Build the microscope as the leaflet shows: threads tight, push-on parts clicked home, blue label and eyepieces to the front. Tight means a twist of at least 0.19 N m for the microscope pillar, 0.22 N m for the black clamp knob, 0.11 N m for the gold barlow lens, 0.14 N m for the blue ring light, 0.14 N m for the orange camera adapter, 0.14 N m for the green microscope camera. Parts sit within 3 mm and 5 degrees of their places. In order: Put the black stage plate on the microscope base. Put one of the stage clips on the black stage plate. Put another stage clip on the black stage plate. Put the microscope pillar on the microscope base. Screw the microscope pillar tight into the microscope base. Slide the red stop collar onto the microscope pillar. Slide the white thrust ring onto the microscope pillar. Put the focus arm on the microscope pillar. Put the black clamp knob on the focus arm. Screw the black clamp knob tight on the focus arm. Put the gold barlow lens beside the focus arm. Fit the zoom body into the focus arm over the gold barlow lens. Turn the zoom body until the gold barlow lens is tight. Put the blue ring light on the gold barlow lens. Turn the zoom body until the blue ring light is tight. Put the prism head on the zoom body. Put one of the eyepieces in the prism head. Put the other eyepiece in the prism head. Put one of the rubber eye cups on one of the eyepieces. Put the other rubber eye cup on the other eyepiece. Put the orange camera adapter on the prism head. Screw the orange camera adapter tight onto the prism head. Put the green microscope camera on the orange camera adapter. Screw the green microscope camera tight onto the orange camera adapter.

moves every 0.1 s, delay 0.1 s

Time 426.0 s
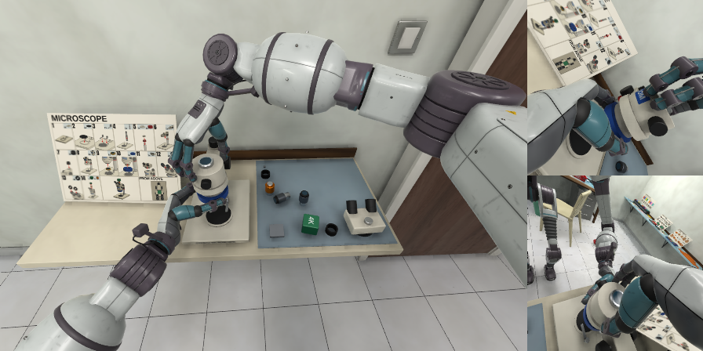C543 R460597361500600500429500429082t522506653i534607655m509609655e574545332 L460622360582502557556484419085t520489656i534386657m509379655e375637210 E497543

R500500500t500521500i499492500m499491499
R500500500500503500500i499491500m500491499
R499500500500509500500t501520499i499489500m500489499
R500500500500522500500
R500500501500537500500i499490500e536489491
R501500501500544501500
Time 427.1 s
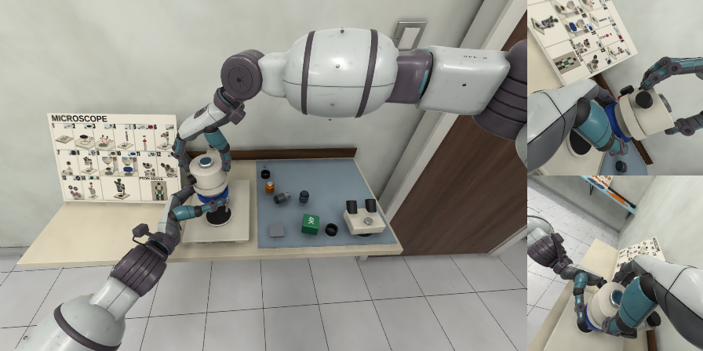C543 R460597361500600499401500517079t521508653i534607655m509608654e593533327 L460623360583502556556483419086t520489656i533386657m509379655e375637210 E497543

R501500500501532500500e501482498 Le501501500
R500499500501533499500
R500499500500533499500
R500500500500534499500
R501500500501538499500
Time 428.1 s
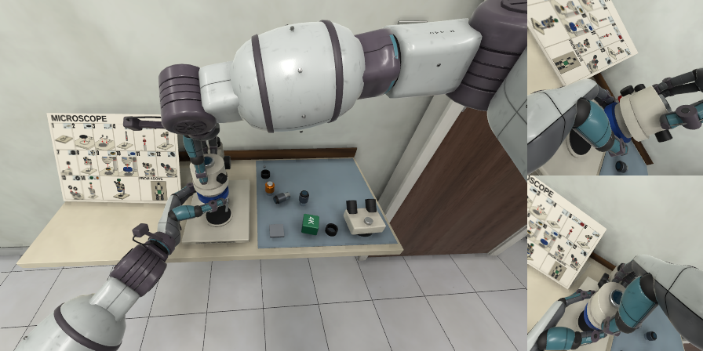C543 R460597361498600500504500600079t523508653i534607655m509608654e577522330 L460623360582502557556483419086t520489656i533386657m509379655e375637210 E497543

R500499497499550498500e444495506
R499499497499548498500e445479500 Le500500500
R499500498499532498500e461480498
R499499498499513498500
R501499499498503499500
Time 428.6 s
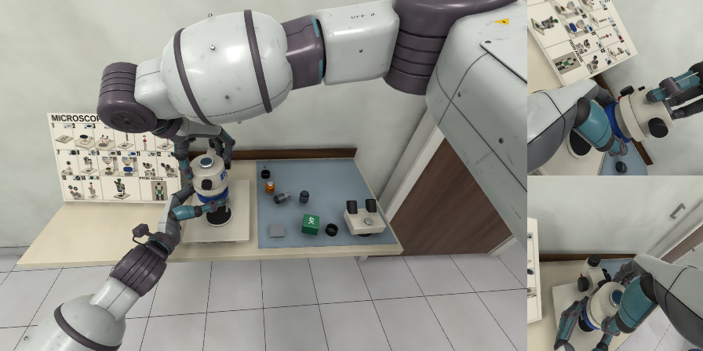C543 R460597361500600502571499571079t523508653i534607655m509608654e553517332 L460623360582501557556484419086t520489656i534387657m509379655e376638210 E497543

L501500500
Rt500520499
hold
Rt499516500i499492500m499492499
R500499499t500506500i500497500m500497500
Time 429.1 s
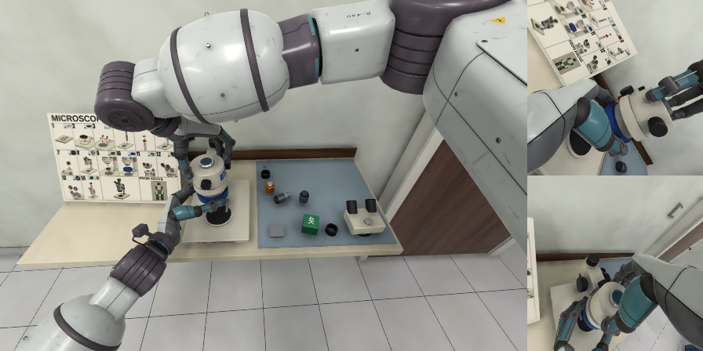C543 R460597361500600501572499570079t523508653i534607655m509608654e551517332 L460623360583502556556484419086t520489656i534387657m509379655e375637210 E497543

R500498499499498500500t500499500i500501500m501500500
R500497498499496500500m500501500
R500496499500494500500t500499500
R500495500500489500500i500501500m500501500
R500494500499482500500t500498500i500502500m500503500
R500493501499470500500t499494500i500506500m500507500e529489496
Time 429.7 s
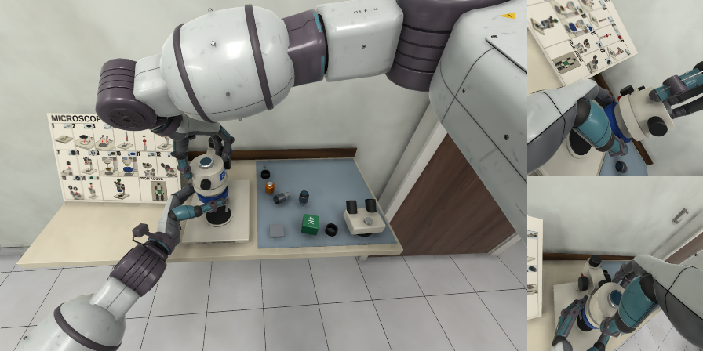C543 R460595361500600501564499577084t524505653i534610655m509610655e553515332 L460623360583502556556484419086t520489656i534387657m509379655e375637210 E497543

R500493501500457500500t498493500i499508500m500507500e542489494
R501495501500451501500i499505500m500504500e552494492
R501498501500450501500e555504492
R501500501499450501500t499500500e553509491
R500499501499451501500
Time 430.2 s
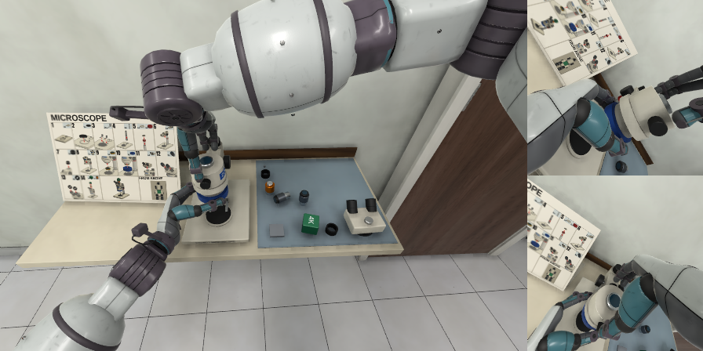C543 R460592361502600500493500600099t522498653i533617655m509617655e574512329 L460622360583502556556484419086t520489656i534386657m509379655e374637210 E497543

R501501500499456502500e538505490
R501500501499461502500e527499491
R500499501499464502500
R500500501499466501500
R500501501499469501500e509515500
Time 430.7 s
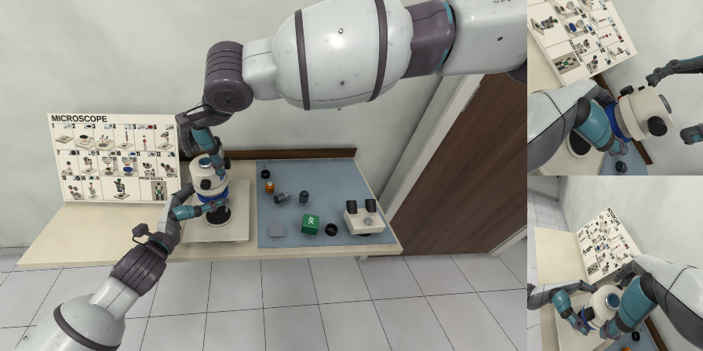C543 R460592361501600501423501564098t521498653i533617655m509617655e591514325 L460622360583502556556484419086t520489656i534386657m509379655e375637210 E497543

R500501501499470501500
R499500500498469501500e504538505
R500501500498467500500e498555508
R501502501498466500500
R500501501498464500500
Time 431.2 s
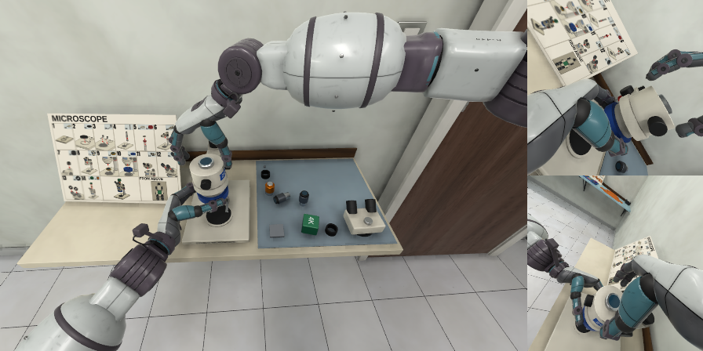C543 R460592361501600501401500510098t521498653i533617655m509617655e593530327 L460623360582502557556484419086t520489656i534386657m509379655e375637210 E497543

R499500499499460500500
R499504499499457500500e464520511
R499512500499454499500e456516511
R499514500499459499500e455514510
R499509499499476499500e471507506
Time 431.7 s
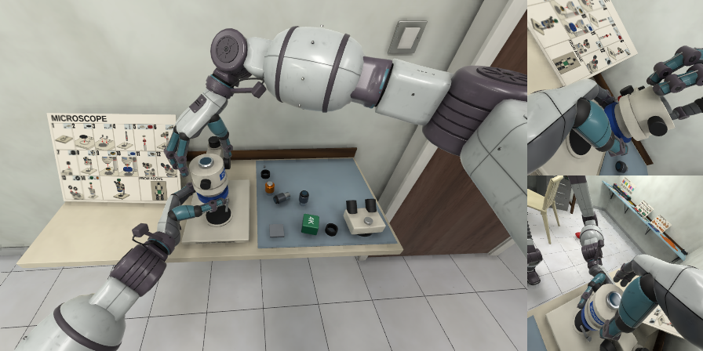C543 R460594361499600501421500439098t521498653i533617655m509617655e578544332 L460622360582502557556484419086t520489656i534386657m509379655e375637210 E497543

R500503499499492498500
hold
hold
hold
hold
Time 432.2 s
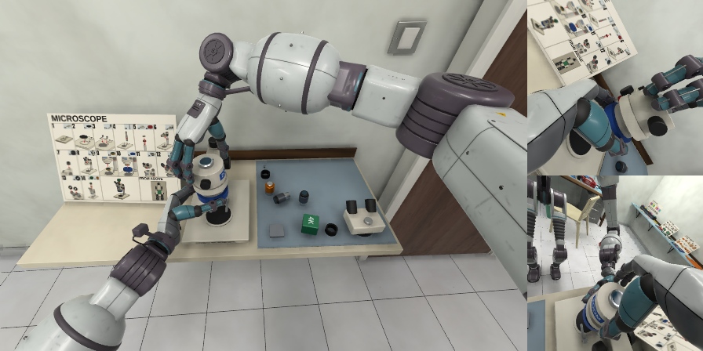C543 R460596361500600500435500424098t521498653i533617655m509617655e571546333 L460622360582502557556484419086t520489656i534386657m509379655e375637210 E497543

hold
Rt500502500i500498500m500497500
Rt500504500i500495500m500495500
Rt500504500m500495500
Rt500504500i500495500m500495500
Rt500504500i500495500m500495500
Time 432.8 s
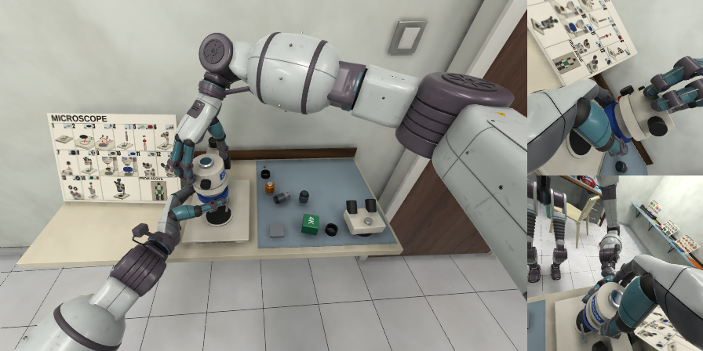C543 R460596361500600500435500424089t521502653i533613655m509612655e571546333 L460622360582502557556484419086t520489656i534386657m509379655e375637210 E497543

Rt500504500i500495500m500495500
Rt500499500i500495500m500495500
Ri501500500m500499500
Rt500506500i500498500m500498499
Rt500515500i500495500m500495499
Rt501521500i499491500m500492499
Rm500491499
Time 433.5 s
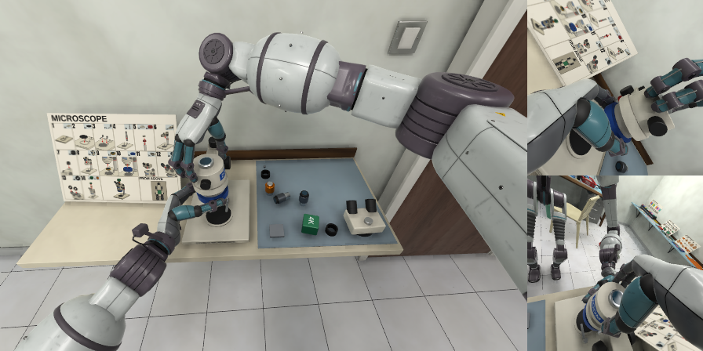C543 R460597361500600500435500424081t521506653i534607655m509607654e571546333 L460622360582502557556484419086t520489656i534387657m509379655e375637210 E497543

R500500500500502500500t501520500i499489500m500490499
R499500500500508500500
R500500500500518500500
R501501501500533500500i499490500e536494492
R501501501500544501500
R501500501501544501500e540483489
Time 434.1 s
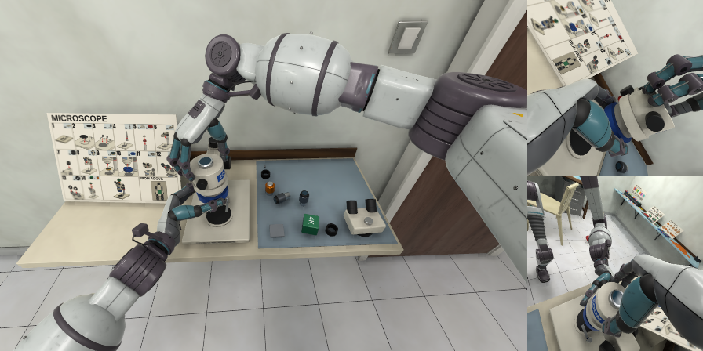C543 R460597361501600500417501444080t520506653i534606655m509607654e579545331 L460622360583502556556483419086t520489656i534386657m509379655e375637210 E497543

R501500501501541501500t504520500
R500500500501538501500e524471491
R500500500501535501500
R500500500501533501500
R501500500501533500500e505488497
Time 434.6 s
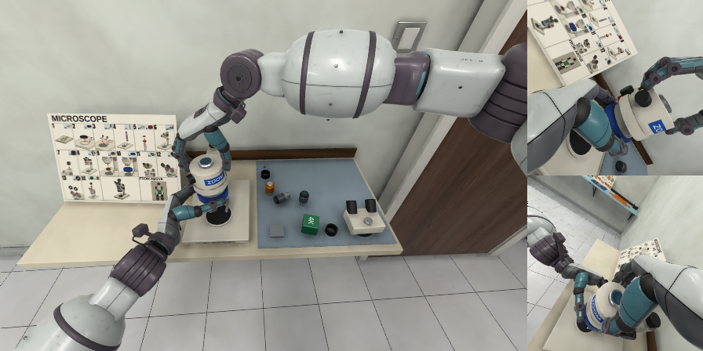C543 R460597361500600500401500515080t521506654i534606655m509607654e593533327 L460623360583502556556483419086t520489656i533386657m509379655e375637210 E497543

R500500499501534500500e503513500
R500501500500535500500e497526503
R500500500500536499500
R500500499501539499500
R499501499501543499500
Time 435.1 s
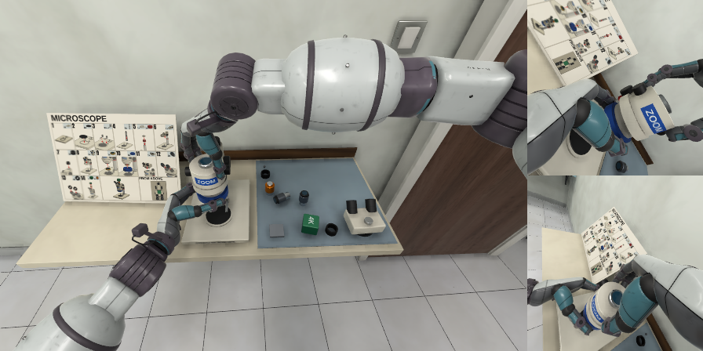C543 R460596361499600499429500570080t521506654i534607655m509607654e593536327 L460622360583502556556483419086t520489656i533386657m509379655e374637210 E497543

R499500499500547499500
R500500498500551498500e452495513
R500500498500552498500
R499500498500553498500e440485510
R498500497500552498500e438458505
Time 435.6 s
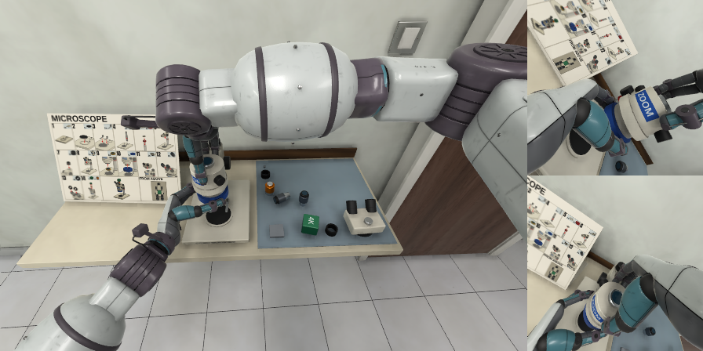C543 R460597361498600500509500600080t522506654i534607655m509607654e575536332 L460623360582502556556483419086t520489656i533387657m509379655e375637210 E497543

R499499498500551498500e439442498 Le500500500
R500499499500536498500t506519499m499489499e454453495 L501500500
R500499500499516498500e477475496
hold
hold
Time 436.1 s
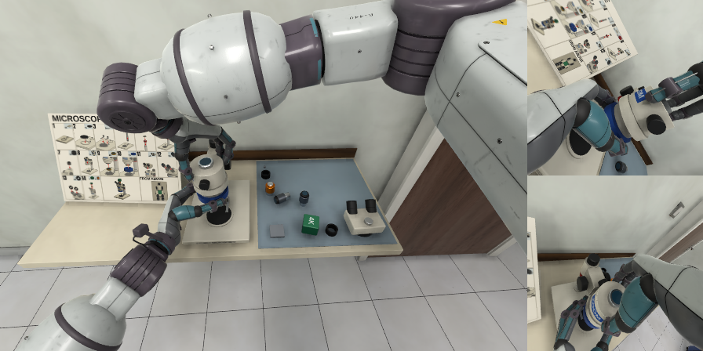C543 R460598361500600501571500570080t522506653i534607655m509607654e552517332 L460623360582501557556484419086t520489656i534386657m509379655e376638210 E497543

hold
R499499500t501520499m500491499
hold
hold
hold
R500498500
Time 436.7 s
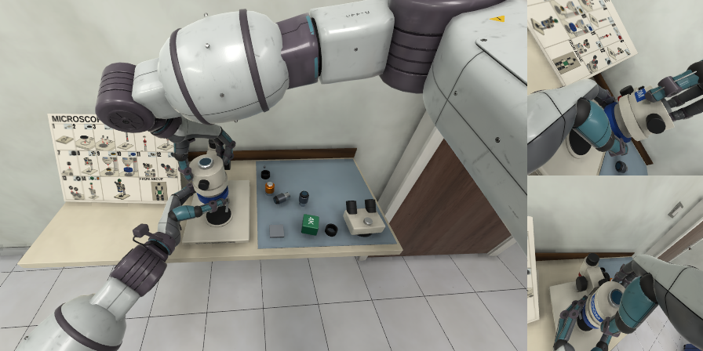C543 R460597361500600500572500570080t523506653i534607655m508606654e551516332 L460623360582502557556483419086t520489656i534386657m509379655e375638210 E497543

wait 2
R500497500500499500500t500512500i499494500m500494499
R500496500500498500500t500502500i500499500m500499500
R500495500500496501500t500499500i500501500m500501500
R500494500500493501500e506492498
R500495500500488500500t500499500i500501500m500501500
R500495500500482500500i500501500m500501500
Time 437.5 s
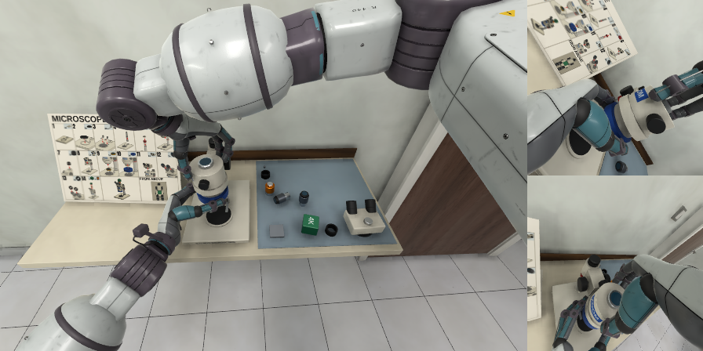C543 R460595361500600500567500574084t523504653i534609655m508608655e552514332 L460623360582502557556484419086t520489656i534386657m509379655e375638210 E497543

R500492501500470500500t500496500i500504500m500504500e529489496
R500493501499458500500t500494500i500508500m500510500e542490494
R501496501499452500500t499496500m501508500e550496493
R502500501500451501500e553504492
R501500501500451501500
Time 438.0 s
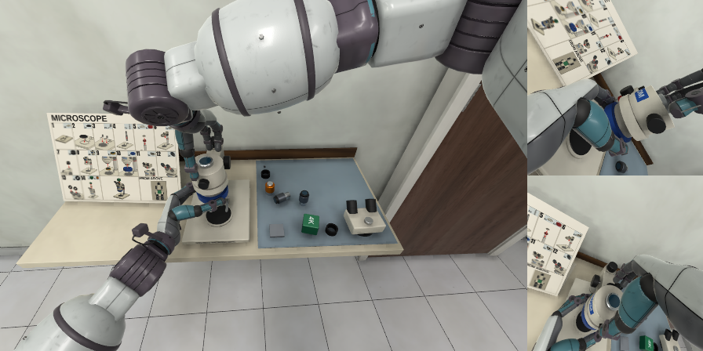C543 R460592361501600500511500599097t522499653i534616655m508617655e568509329 L460622360582502557556484419086t521489656i534386657m509379655e375637210 E497543

R501501500499452501500e549512491
R501500501499457501500e539507491
R501501501499462502500e526502492
R500501501499464502500
R500500501499467502500e514509497
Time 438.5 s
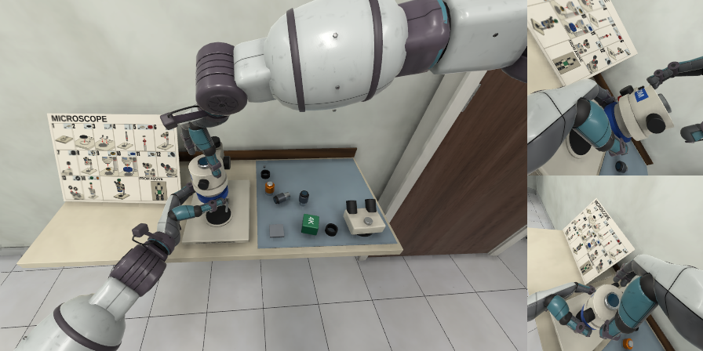C543 R460592361502600501434501575098t522499653i534617655m509617655e589512325 L460622360582502557556484419085t520489656i534386657m509379655e375637210 E497543

R500501501499469501500
R500501500499470501500
R500501500498470500500e503534505
R500501501498470500500
R500502500498469500500
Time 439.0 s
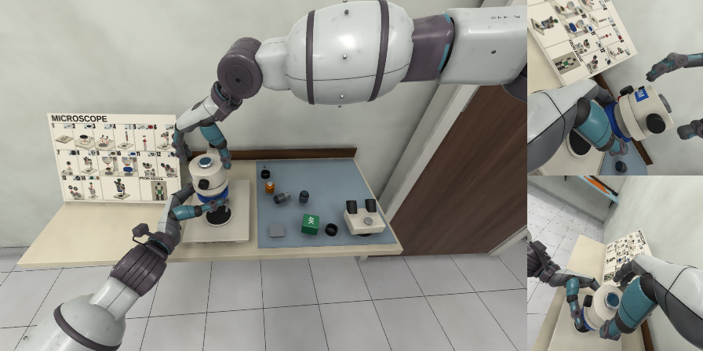C543 R460592361501600501403500525098t522499653i534617655m509617655e593521325 L460622360582502557556484419085t520489656i534386657m509379655e375637210 E497543

R500502500498466500500
R500501499499463500500e477528510
R499505500499460500500
R499512500499456499500e459524512
R499516499498462499500e461518510
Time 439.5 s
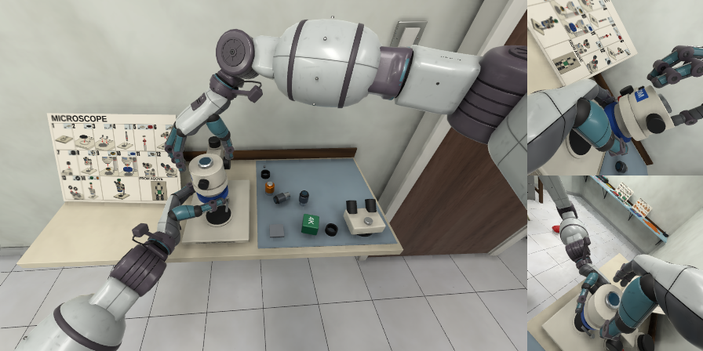C543 R460592361499600502408500461098t522499653i534617655m509617655e585538330 L460622360582502557556484419085t520489656i534386657m509379655e375637210 E497543

R499509499498479499500e477508505
Re490502502
R501500500500499498500
R501501500500500499500
hold
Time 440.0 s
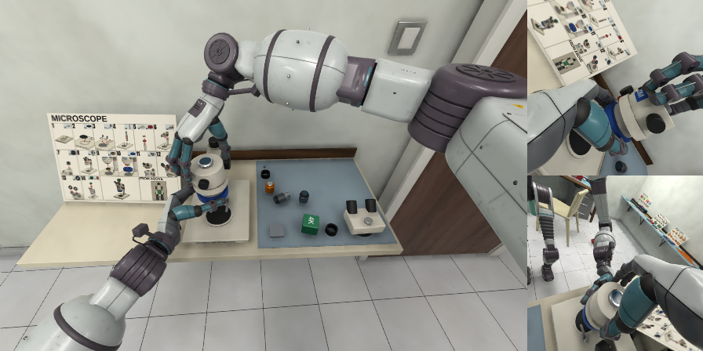C543 R460596361500600500428500431098t522499653i534617655m509617655e574543332 L460622360582502557556484419085t520489656i534386657m509379655e375637210 E497543

hold
hold
hold
R500501500
hold
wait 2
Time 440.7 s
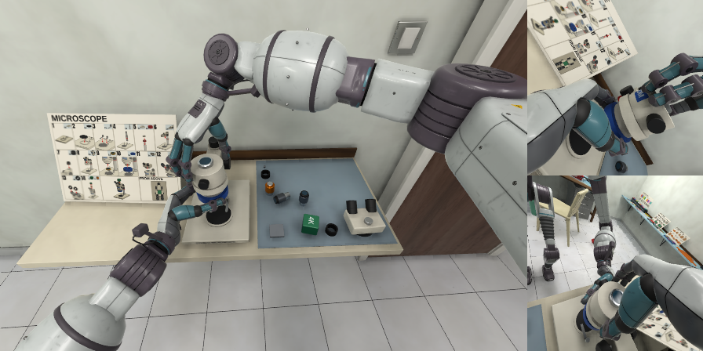C543 R460597361500600500428500431098t522499653i534617655m509617655e575543332 L460622360582502557556484419086t520489656i534386657m509379655e375637210 E497543

Rt500504500i500498500m500497500
Rt500506500i500496500m500495500
Ri500496500m500495500
Rt499505500i500496500m500495500
Rt499505500i500496500m500495500
Rt500505500i500496500m500495500
Rt500499500i500496500m500500499
Rt500499500i500495500
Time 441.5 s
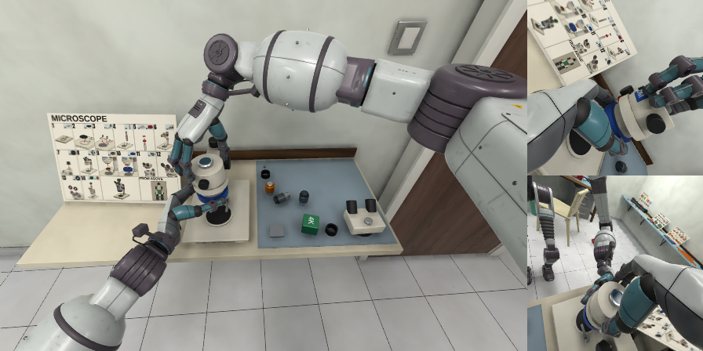C543 R460597361500600500428500431083t521506653i534610655m509610654e575543332 L460622360582502557556484419086t520489656i534386657m509379655e375637210 E497543

R500500500500503500500t500507500i500498500m500497500
R500500500500508500500t501516500i499496500m500493500
R500500500500518500500t501522499i499493500m500490499
R500500500500534500500i499492500e532488492
R500500500501543500500t503521499i499490500m499489499
R501500500501541501500e534475489
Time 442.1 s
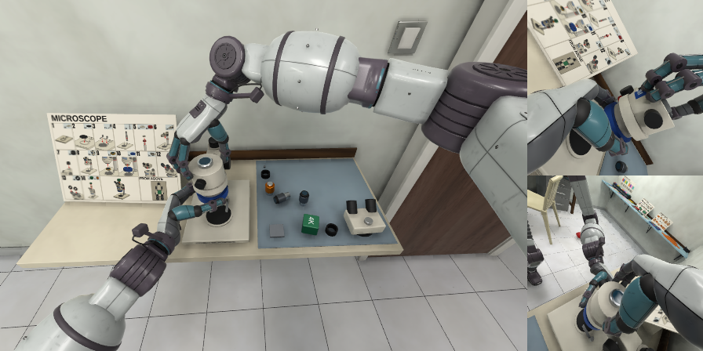C543 R460597361501600500411501454080t520508653i534608655m509609654e582541331 L460623360583502556556483419086t521489656i534386657m509379655e375637210 E497543

R501500500501537502500 L500500500
R500500500501534501500
R500500500501532500500e509466493
R500500500501531500500
R500500500501530500500e500480497
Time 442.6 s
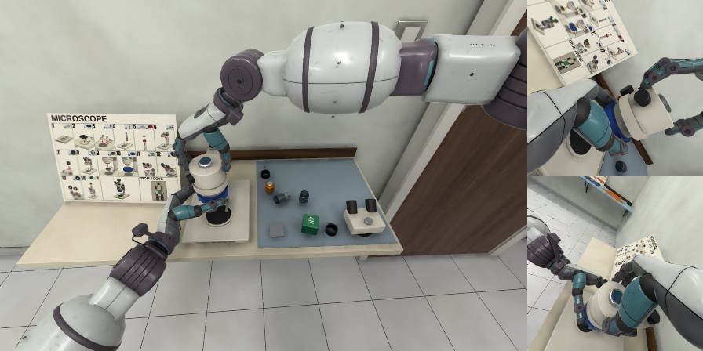C543 R460597361500600500402500521080t521508653i534608655m509608654e593526326 L460622360583502556556483419086t520489656i533386657m509379655e375637210 E497543

R500500500500531500500e500503501
R500500501500533500500e495508504
R500500501501535499500
R499499500501538499500
R499499499501542499500
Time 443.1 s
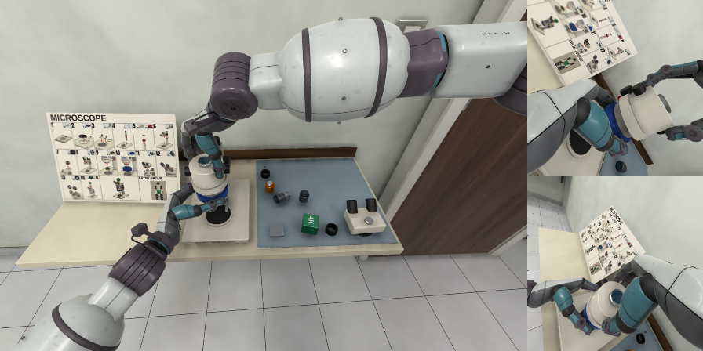C543 R460596361499600499431500572080t521508653i534608655m509608654e592522326 L460622359582502557556483419086t520489656i533386657m509379655e374637210 E497543

R500499499501546499500e460493511
R499499499500549499500e451491512
R499499499500550498500
R499500498500551498500e444499510
R499499497500551498500e444500508
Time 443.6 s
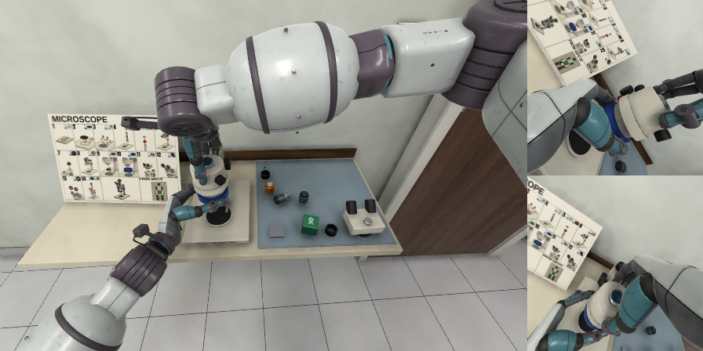C543 R460598361498600500510501600080t521508653i534608655m508609654e573522331 L460623360582501556556483419086t520489656i533386657m509379655e375638210 E497543

R499499497499549498500e445486502 Le498501501
R500499498499535498500e459479498
R500499498499516498500
R501499499499505498500
hold
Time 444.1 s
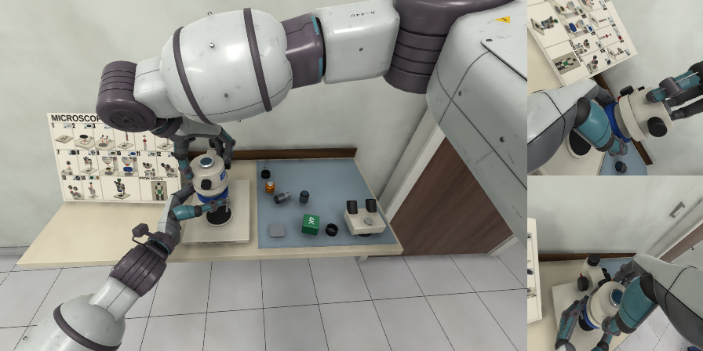C543 R460597361499600501571500570080t522509653i534608655m509609654e552517332 L460622360582501557556484419085t520489656i534386657m509379655e375637210 E497543

hold
hold
R500499499499499500500t501513500i499494500m500493499
R500498499499498500500t500503500i500498500m500498500
R500496499500496500500t499500500i500501500m500501500
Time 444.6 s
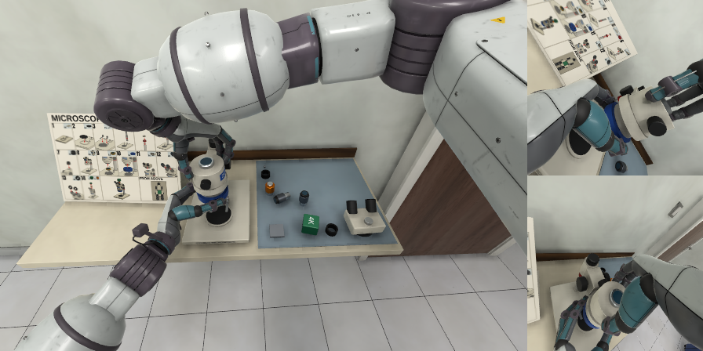C543 R460597360500600500571500570080t523508653i534608655m509609654e551517332 L460622360583502556556484419085t520489656i534386657m509379655e375637210 E497543

R500495499500493500500t499499500
R500494499500488500500i500501500m500501500e510492498
R500494500500482500500t499499500m500501500e516489497
R500493501500471500500t499497500i500503500m500504500e527488496
R500492502500461500500t499493500i500507500m500507500e540492495
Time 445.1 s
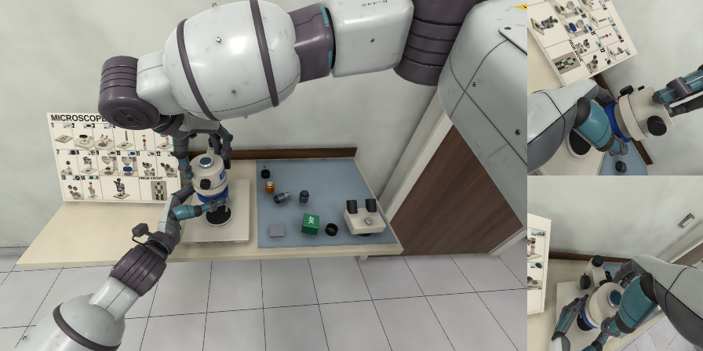C543 R460594360500600500557500582084t522506653i534611654m509611654e556513331 L460622360582502557556484419086t520489656i534386657m509379655e375637210 E497543

R501496501500456500500t499493500e547497494
R501499501499455501500i499503500m500503500e549502493
R500499501499455501500
R501500501499455501500e548509491
R501501501499456502500
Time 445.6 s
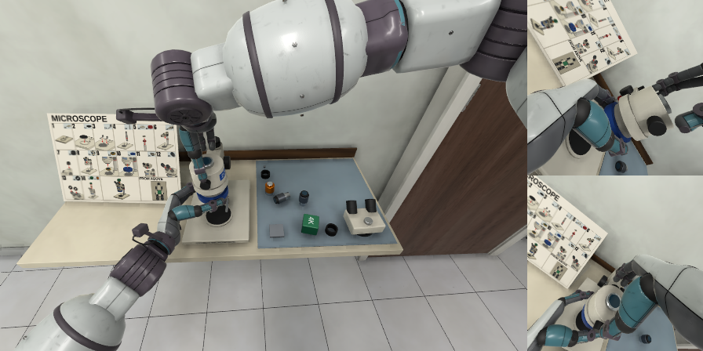C543 R460592361502600500482500598099t521498653i534618654m509618654e577512328 L460622360583502556556484419085t520489656i534386657m509379655e375637210 E497543

R501501501499457502500e532505491
R500506502499461502500e523503493
R500510502499466502500e514509497
R500513501499472501500e510516500
R500508501499483501500e507511500
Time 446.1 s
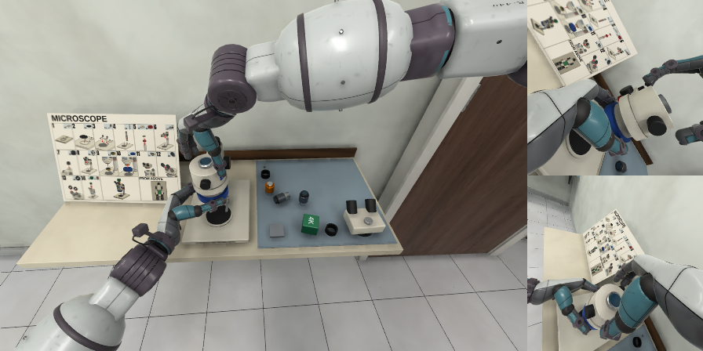C543 R460595361501600500419501559099t521498653i533617655m509618654e591515325 L460622360583502556556484419085t520489656i534386657m509379655e375637210 E497543

R500504500
hold
hold
hold
Rt500503500i500497500m501497500
Rt500505500i500495500m501495500
